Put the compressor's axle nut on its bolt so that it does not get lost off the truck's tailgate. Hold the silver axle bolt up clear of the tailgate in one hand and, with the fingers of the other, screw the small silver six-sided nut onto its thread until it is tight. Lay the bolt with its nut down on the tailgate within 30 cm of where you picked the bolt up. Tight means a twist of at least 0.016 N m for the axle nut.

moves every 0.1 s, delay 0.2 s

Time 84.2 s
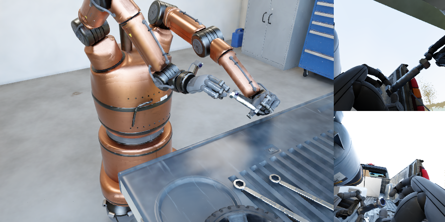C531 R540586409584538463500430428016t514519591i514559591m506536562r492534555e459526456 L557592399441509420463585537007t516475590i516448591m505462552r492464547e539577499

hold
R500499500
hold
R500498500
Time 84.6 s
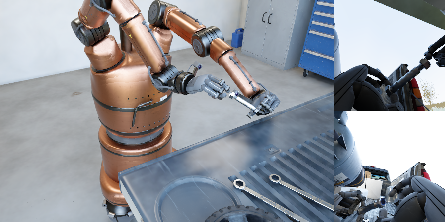C531 R540586409585538462500429429016t514519591i514559591m506536562r492534555e459526456 L557592399441509420463585537007t516475590i516448591m505462552r492464547e539577499

R500498500
hold
hold
R504500498501499501500t500505500i500495500
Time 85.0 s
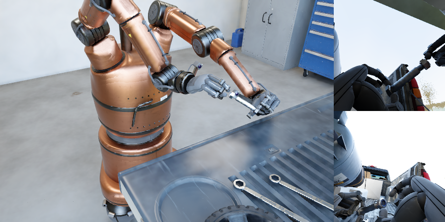C531 R540585408585538462500429429016t514519591i514559591m506536562r492534555e459526456 L557592399441509420463585537007t516475590i516448591m505462552r492464547e539577499

R508501495501499502500
R509502495501499502500t501504500
R507503497i501495500
R504502499t501502499i501495500
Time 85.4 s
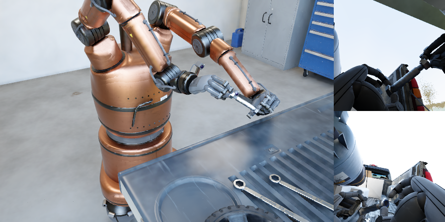C531 R543586407584540464502430428010t514523591i514555591m506536562r492534555e459526456 L557592399441509420463585537007t516475590i516448591m505462552r492464547e539577499

hold
Rt500499500i499500500
Rt500501499i500498499r500500499
Rt500505498i501495497m500500497r500500497
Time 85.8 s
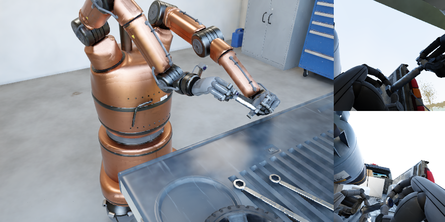C531 R544587406584541464503431428007t515524590i515551592m506536562r492534555e460527456 L557592399441509420463585537007t516475590i516448591m505462552r492464547e539577499

Rt500506498i501494497
hold
Rt501507498i501493498m500500497r500500498
R499499500503502499500r500500498
R499500500518509492500m500500497r500500498
